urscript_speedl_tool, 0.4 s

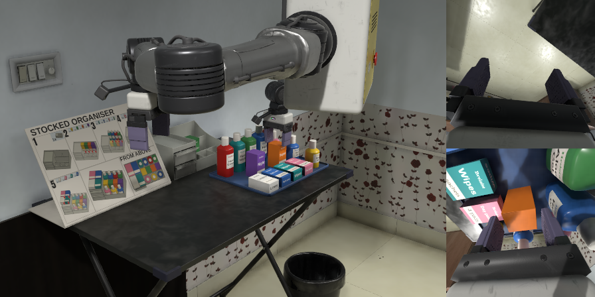R 189 613 1853, 1 100 0, -74 1 67, 64. L -158 358 1111, 0 100 0, 32 0 95, 94. Base. Camera 1467, 0 33 94, 100 1 0

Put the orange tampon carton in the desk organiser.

speedl(in_tool([0.001, 0.001, 0.031, 0.00, 0.00, 0.00]), a=5) # right
rq_move(82) # right
speedl(in_tool([0.000, 0.000, 0.000, 0.00, 0.00, 0.00]), a=5) # left
rq_move(0) # left
set_base([0.000, 0.000, 0.000])
